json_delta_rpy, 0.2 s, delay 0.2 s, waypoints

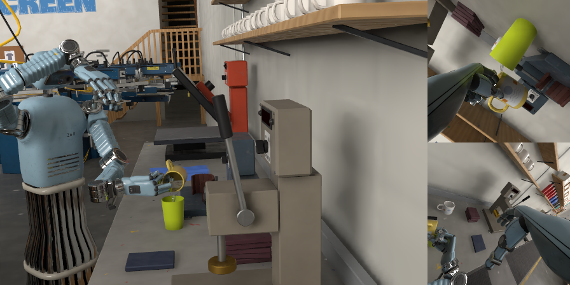R 539 -81 473, 0 0 -100, 100 0 0, 108, tips 16 23 126, 25 155 127, 7 155 127, -11 156 122, -28 156 103. L 582 121 178, -29 93 23, -94 -32 12, 0, tips 17 -85 124, 25 -99 126, 8 -102 127, -10 -65 58, -22 -63 51. Camera 1883 -1053 643, -65 73 -19, 75 66 -4

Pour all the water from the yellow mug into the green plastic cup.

{"right": {"position": {"x": -0.3, "y": -0.1, "z": 0.1}}, "left": {"position": {"x": 6.1, "y": -4.6, "z": 6.1}, "rotation": {"roll": 8.5, "pitch": 7.9, "yaw": 0.6}, "thumb": {"thumb_x": 1.9, "thumb_y": -9.5, "thumb_z": -4.1}, "index": {"index_x": -0.2, "index_y": 5.5, "index_z": -1.9}, "middle": {"middle_x": -1.1, "middle_y": 9.0, "middle_z": -4.5}, "ring": {"ring_x": -0.2, "ring_y": -0.4, "ring_z": -0.1}, "little": {"little_x": 0.7, "little_y": 0.0, "little_z": -0.2}}}
